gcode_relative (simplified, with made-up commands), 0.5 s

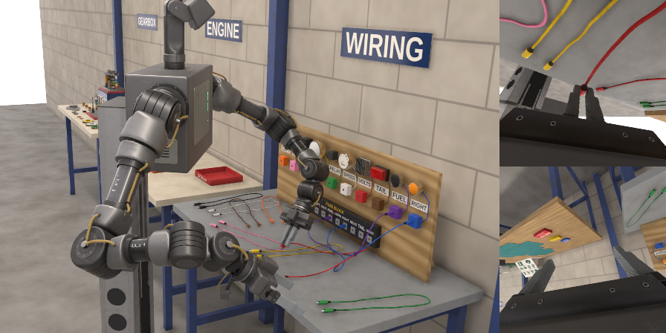R 448 -474 233, 80 22 -57, -27 96 0, 110. L 392 196 75, -37 -53 -77, 83 -56 -1, 12. Base. Camera 479 -1631 865, -12 96 -27, 99 13 3

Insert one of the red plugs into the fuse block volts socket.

T2 G91 G1 X6.3 Y41.5 Z1.7 A-0.2 B-0.1 C21.4 S0.0
